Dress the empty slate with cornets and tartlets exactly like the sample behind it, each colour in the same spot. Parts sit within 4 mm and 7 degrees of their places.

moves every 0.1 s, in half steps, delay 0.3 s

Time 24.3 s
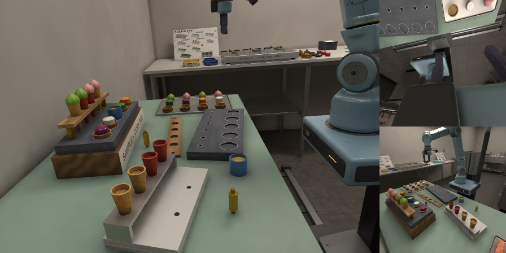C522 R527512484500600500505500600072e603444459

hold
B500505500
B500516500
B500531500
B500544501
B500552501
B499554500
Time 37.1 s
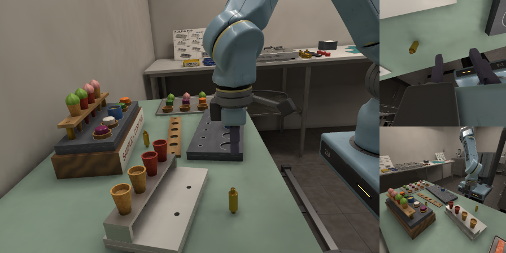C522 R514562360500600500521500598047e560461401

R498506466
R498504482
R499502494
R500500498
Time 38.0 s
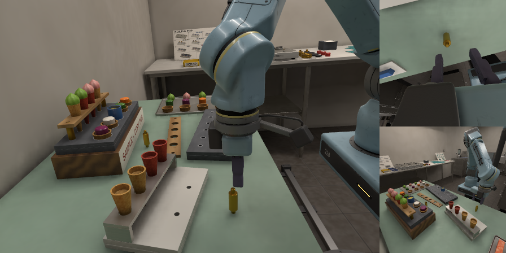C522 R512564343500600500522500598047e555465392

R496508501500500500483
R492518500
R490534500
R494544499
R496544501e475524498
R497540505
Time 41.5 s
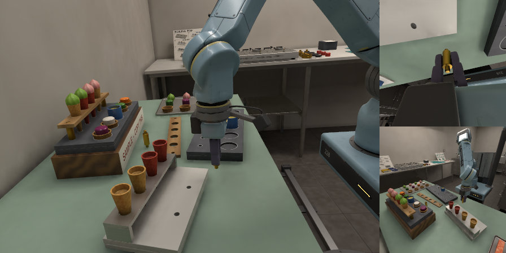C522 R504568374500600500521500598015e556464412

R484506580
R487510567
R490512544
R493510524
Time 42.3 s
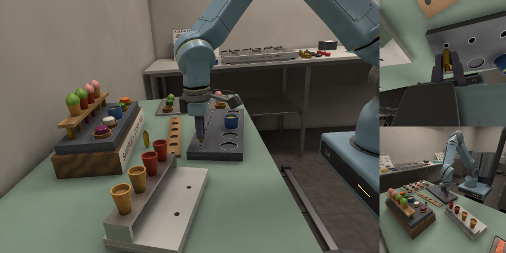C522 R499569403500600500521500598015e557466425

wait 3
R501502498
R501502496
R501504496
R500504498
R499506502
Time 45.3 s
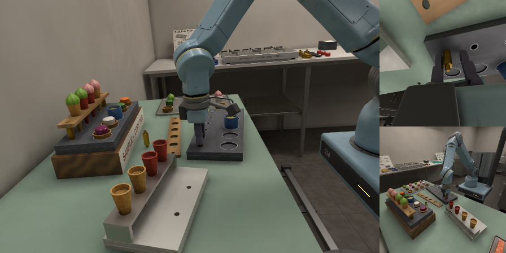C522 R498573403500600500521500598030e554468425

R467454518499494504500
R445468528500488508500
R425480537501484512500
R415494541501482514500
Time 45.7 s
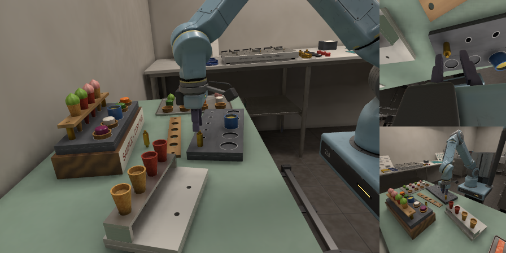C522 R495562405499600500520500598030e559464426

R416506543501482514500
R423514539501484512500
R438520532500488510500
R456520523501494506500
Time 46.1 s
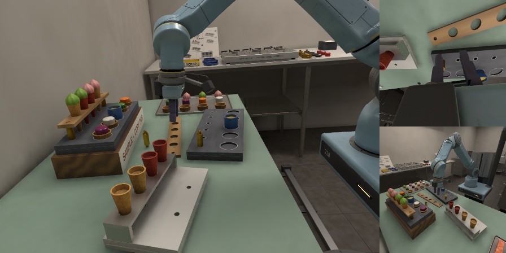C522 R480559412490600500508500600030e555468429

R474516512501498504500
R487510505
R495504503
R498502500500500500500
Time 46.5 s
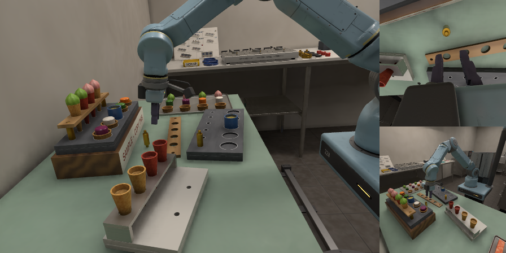C522 R467564419485599500500500600030e547478433

hold
R500500500
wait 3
R494502499
R485506497e489516505
R481518496
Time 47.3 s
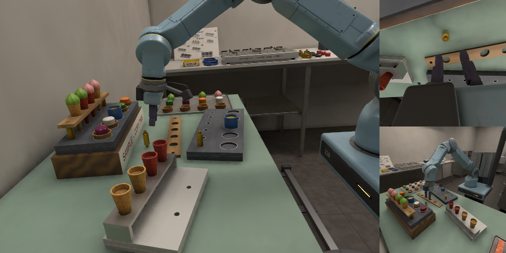C522 R467564419484599500500500600030e547478433

R479526499
R483536498
R485542499
R488538503
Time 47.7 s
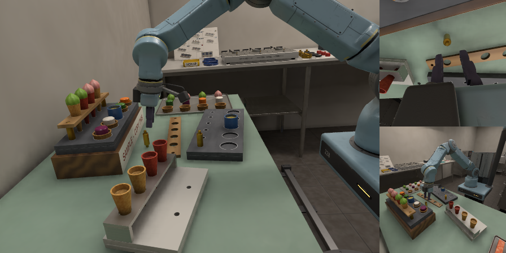C522 R464566419484599500500500600030e544481434

R491530504
R495520503
R498514500
R500506500
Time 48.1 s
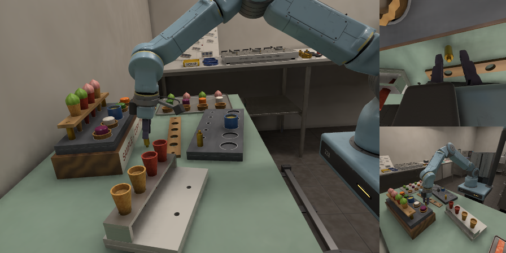C522 R461574419485599500500500600030e540487433

hold
hold
hold
R500500500500500500482
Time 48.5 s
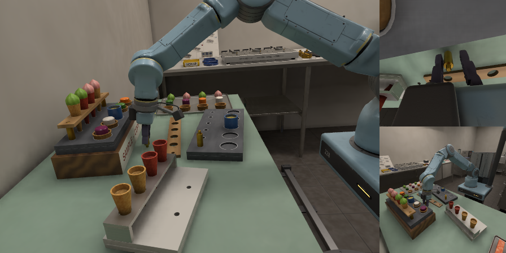C522 R460577419484599500500500600030e539489434

hold
hold
hold
hold
hold
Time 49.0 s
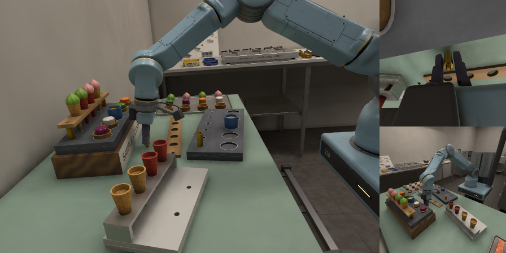C522 R460577419484599500500500600016e539489434

R500500500500500500496
hold
hold
hold
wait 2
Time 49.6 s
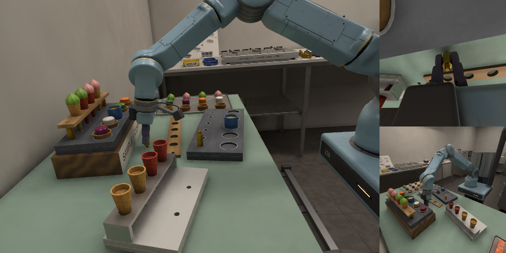C522 R460577419484599500500500600015e539489434

R500490502
R506480507
R524474523
R543474543500504500500
R559474558500506500500
R567478566500508500500
R570482569500508500500
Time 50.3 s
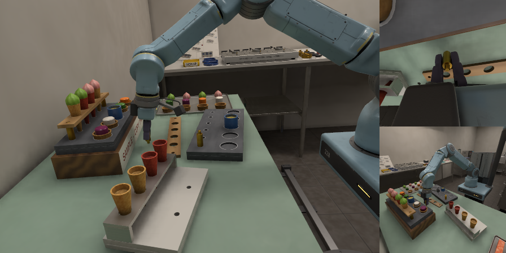C522 R462574421484599500500500600015e541486435

R573484571500510498500e559462541
R572486569500510498500
R573490573500510500500
R573492571500510500500
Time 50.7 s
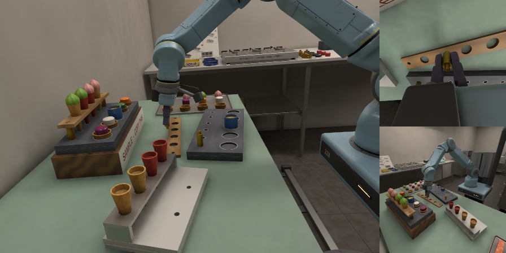C522 R478569437484599501507500600015e557474445

R573494571500510500500
R570498569500510500500
R570502569500508498500
R559506558500506498500
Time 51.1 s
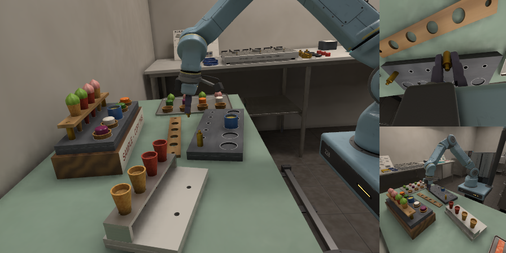C522 R495567453484599502515500599015e570467451

R546510546500504500500
R530510532
R517510519
R508506506
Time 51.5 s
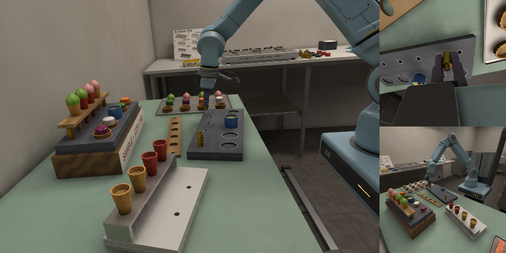C522 R508567465485599503520501598015e577465455

hold
hold
hold
hold
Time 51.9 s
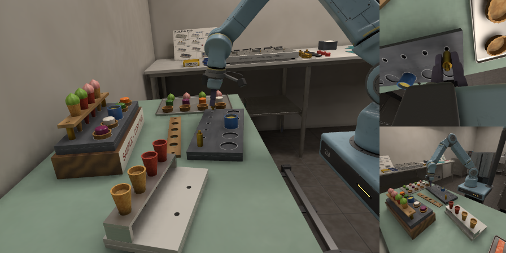C522 R512569470485599503521500598015e580465457

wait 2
R502504500
R501508498
R498510499
R492508502
R493506504
R497506503
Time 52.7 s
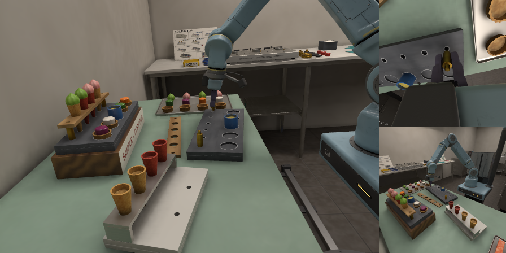C522 R513570469485599503521500598015e580465457

R500506500
R500508500
R500508500
R500508500
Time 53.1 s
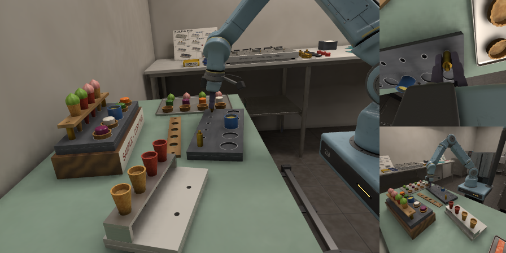C522 R511572470485599503521500598015e578466458

hold
hold
hold
R500500500500500500537
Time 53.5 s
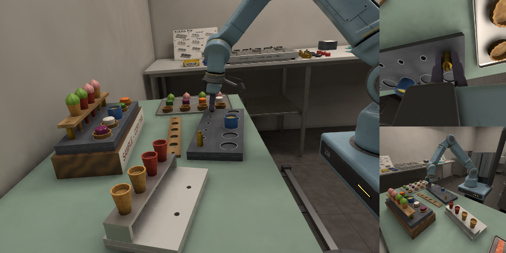C522 R511574470485599503521500598015e577467458

hold
hold
hold
hold
hold
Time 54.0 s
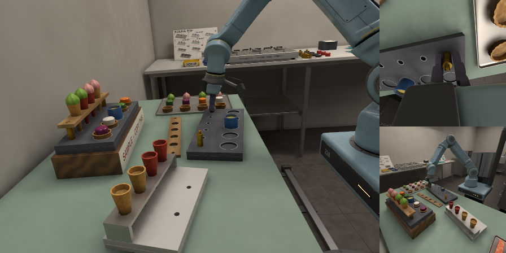C522 R511574470485599503521500598023e577467458

R500494500
R500482498
R499464496e519486493
R499450496500498500500e525482492
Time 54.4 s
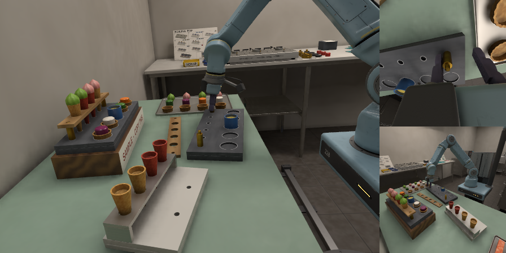C522 R511574470485599503521500598052e577467458

R491450490500486498500e519486493
R478464477499464496500e502500501
R469484466501446496500e489514513
R466498461501434496500
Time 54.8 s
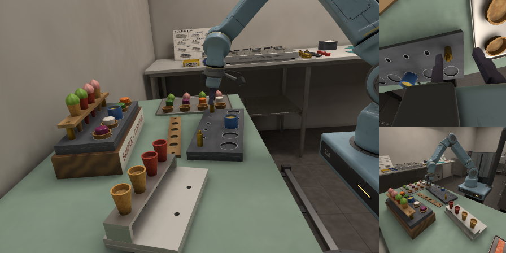C522 R511566469485599503520500598052e581464457

R466508461501428494500
R466514461502426493500
R468516462503426495500
R471516466503428495500
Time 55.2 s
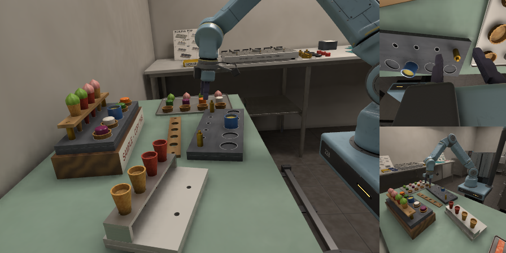C522 R505562463488599498484500599052e579466458

R472518470503428495500
R469518466505426497500
R469518466506428499500
R469520466506430499500e463532499
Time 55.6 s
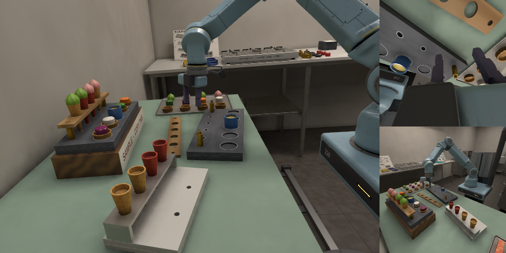C522 R498565455495600495434500575052e571473461

R469522466506436499500
R469522466504444499500
R473516472502462500500
R481510480502482501500
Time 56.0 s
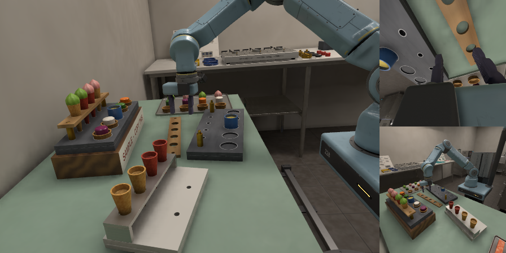C522 R491569448499600498404500529052e563480461

R489506488500494502500
R495502497500498500500
R498502500
hold
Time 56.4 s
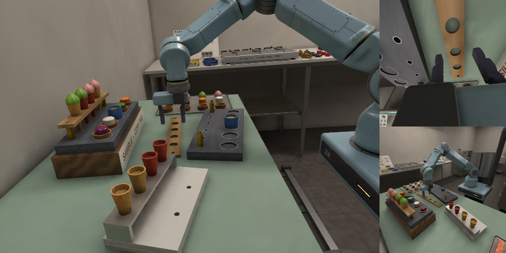C522 R486573441500600500400500499052e556485458

hold
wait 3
R501504498
R501512496
R501522494
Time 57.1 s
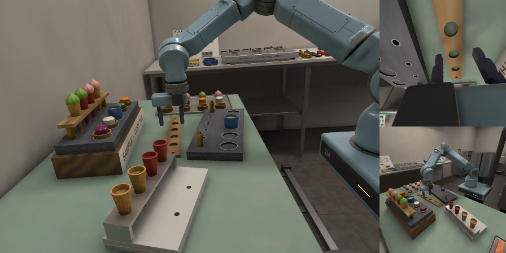C522 R485573441500600500400500498052e555485458

R501530494
R501530494
R499526496
R498518500
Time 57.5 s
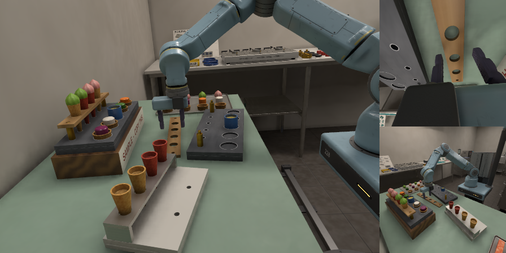C522 R485577440500600500400500498052e554487458

R498510500
R498504500
hold
hold
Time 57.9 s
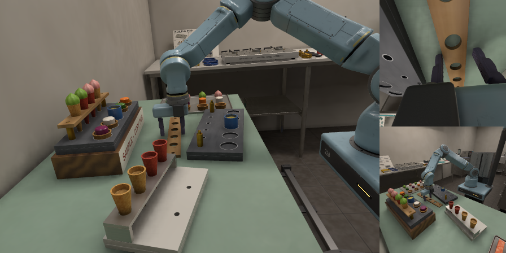C522 R485581439500600500400500498052e552489458

hold
R500500500500500500482
hold
hold
hold
